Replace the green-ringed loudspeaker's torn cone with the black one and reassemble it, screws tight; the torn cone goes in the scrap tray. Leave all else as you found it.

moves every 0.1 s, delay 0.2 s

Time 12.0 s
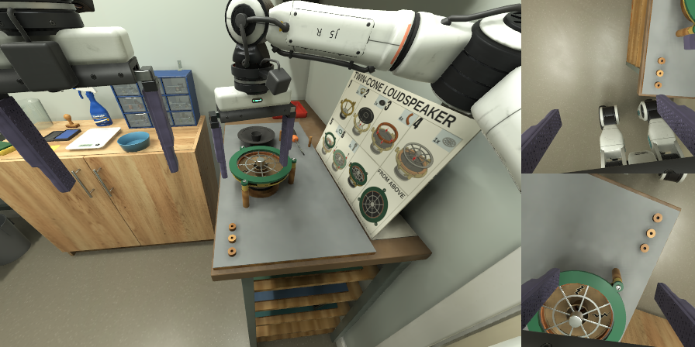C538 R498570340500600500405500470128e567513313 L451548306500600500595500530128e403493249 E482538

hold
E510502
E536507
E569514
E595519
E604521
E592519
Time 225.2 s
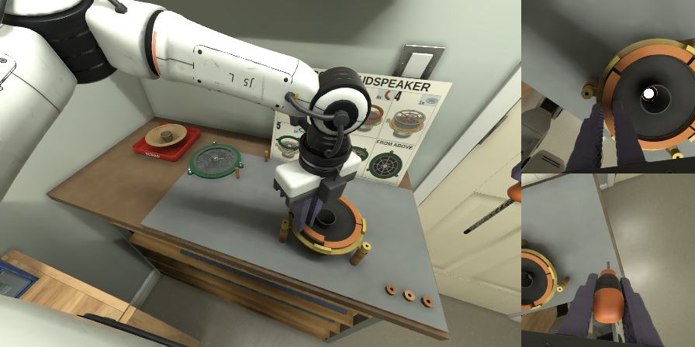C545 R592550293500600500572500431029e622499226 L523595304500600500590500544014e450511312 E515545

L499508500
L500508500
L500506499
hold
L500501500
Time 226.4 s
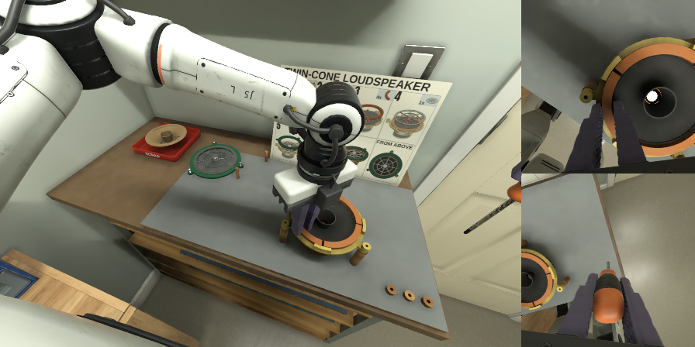C545 R592550293500600500572500431029e622499226 L523599304500600500590500543026e450513313 E515545

hold
L500495500
L499489501
L493485509500501500500
L485485518500502500503
L476491530500503500500
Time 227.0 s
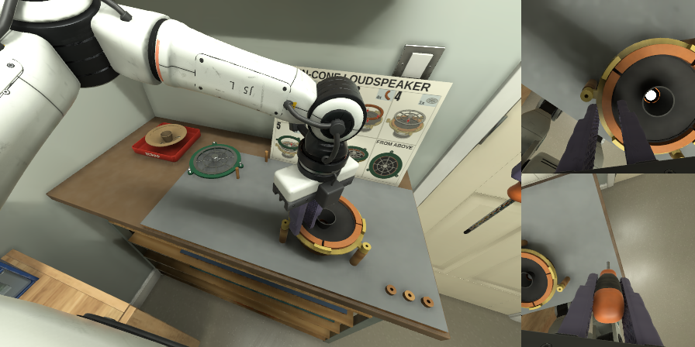C545 R592550293500600500572500431029e622499226 L522596305500600500590500543026e448511312 E515545

L468499540500503500504
L465505544500504500500e467507501
L464507545500505500500
L464508545500504501500
L464510545500504501504
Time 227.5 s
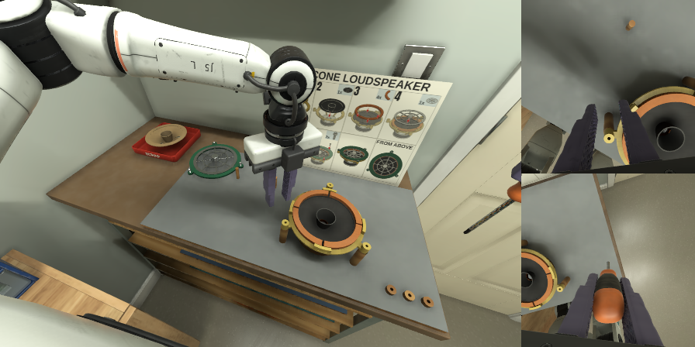C545 R592550293500600500572500431029e622499226 L507594324500600500593500537030e432514313 E515545

L464510546501504500500
L464510545501504500500
L464509545501505501500
L464510545500505501504e494508500
L465510545500504500500
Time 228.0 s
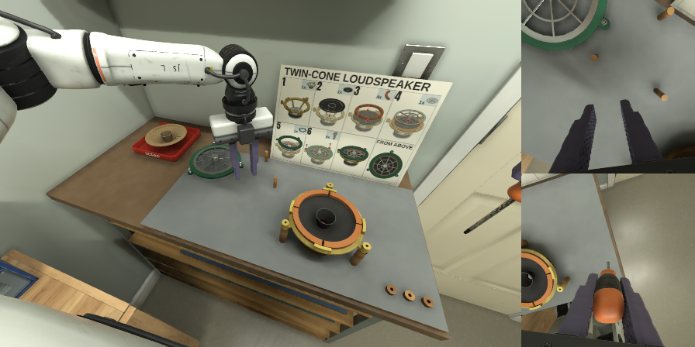C545 R592550293500600500572500431029e622499226 L487599349500600500595500530034e421522313 E515545

L465510545501504500500
L465511544501505500500
L468511541501504500500
L476509531501503501500
L485505520501502501503
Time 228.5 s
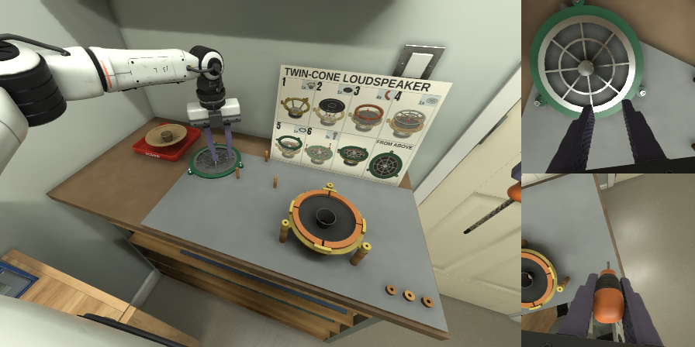C545 R592550293500600500572500431029e622499226 L467605374501600499598500522038e423529315 E515545

L494502510
hold
hold
hold
hold
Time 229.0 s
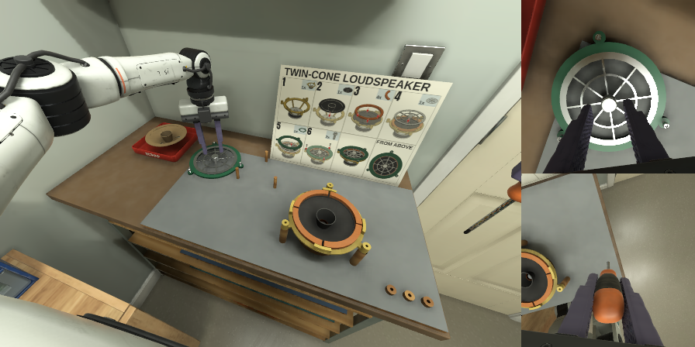C545 R592550293500600500572500431029e622499226 L462607381500600499598500520041e427531316 E515545

hold
L500504500
L500509500
L500514500
L501515500
L501513500
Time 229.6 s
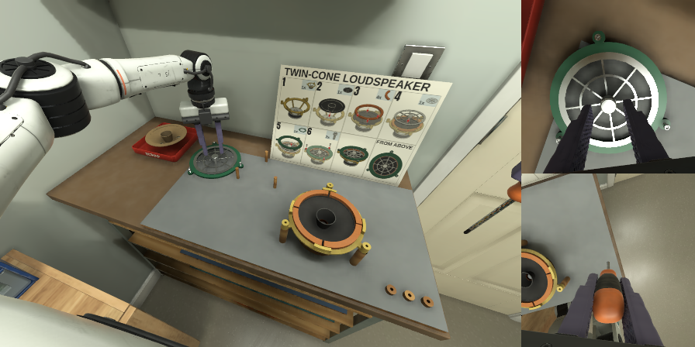C545 R592550293500600500572500431029e622499226 L462609381500600500598500520041e427533316 E515545

L500508500
L500504500
hold
hold
L500500500500501500471
